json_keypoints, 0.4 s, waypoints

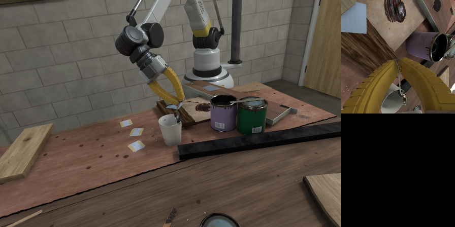R 587 -214 93, 23 55 -81, 14 80 58, 0. Camera 1203 -249 380, -88 -1 -47, 6 99 -12
{"arm": {"points": [559.3, -279.3, 189.8, 585.6, -221.8, 87.3, 588.5, -205.8, 98.9]}}

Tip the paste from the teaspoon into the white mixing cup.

{"arm": {"points": [557.3, -292.3, 180.7, 585.6, -223.1, 86.3, 588.3, -208.6, 99.9]}}
